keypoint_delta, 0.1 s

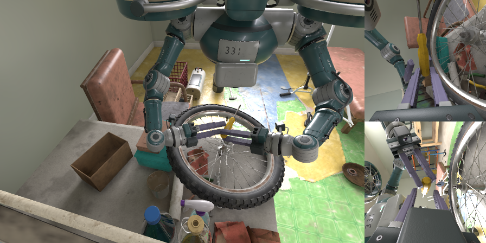R 115 480 446, 95 9 30, -15 97 18, 40. L 130 484 416, -78 34 52, 33 94 -12, 22. Camera 718, -2 70 71, 100 4 0

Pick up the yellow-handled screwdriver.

R522502508501500498502500498 L500500500492479502507520497
